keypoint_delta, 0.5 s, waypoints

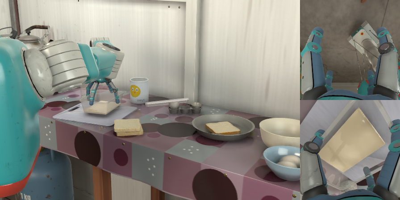R -195 401 1357, -1 100 0, -95 -1 32, 110, tips 0 -67 124, 89 0 112, 0 56 125, -92 0 111. L -496 227 1092, 0 100 0, 99 0 16, 126, tips 0 73 123, 73 0 123, 0 -73 123, -73 0 123. Camera 456, 0 29 96, 100 1 0

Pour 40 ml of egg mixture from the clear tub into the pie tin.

R516444488489499508513499490t500508502i488500507m500489501r511500507 L500500500500500499500500499
